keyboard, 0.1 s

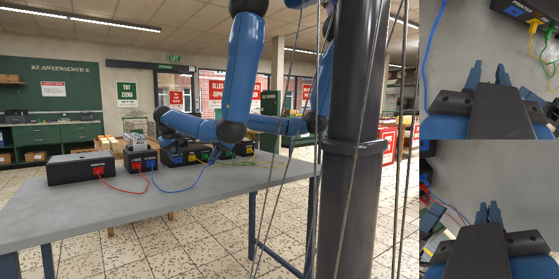R 6 251 1018, -54 84 1, 84 54 -3, 9. L -158 228 1008, 13 88 47, 81 -37 46, 32. Base. Camera 320, 0 15 99, 100 1 0

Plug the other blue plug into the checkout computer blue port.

R> a12 w2 q3 j2 x9 L> d8 r1 s2 i1 l2
